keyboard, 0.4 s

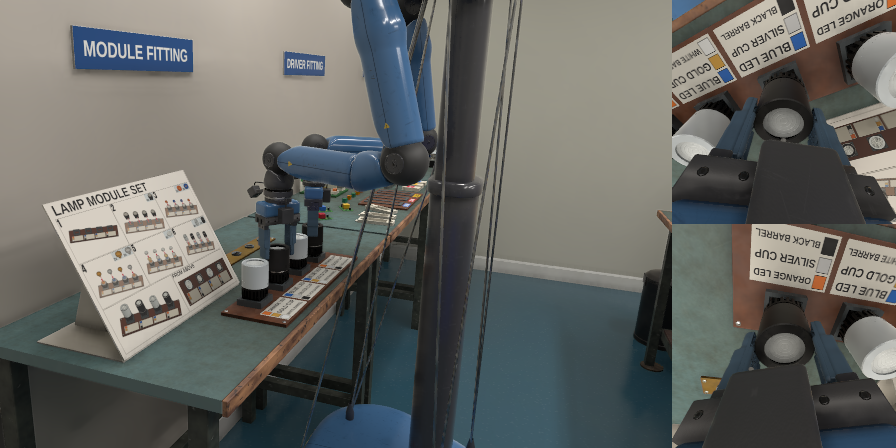R -47 418 1534, 0 100 0, 3 -1 -100, 58. L -124 417 1315, 0 100 0, -80 0 -60, 58. Base. Camera 1314, 1 25 97, 100 -4 0

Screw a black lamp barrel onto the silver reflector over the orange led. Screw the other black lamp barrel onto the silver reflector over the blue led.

R> e47 x12 L> e47 x11
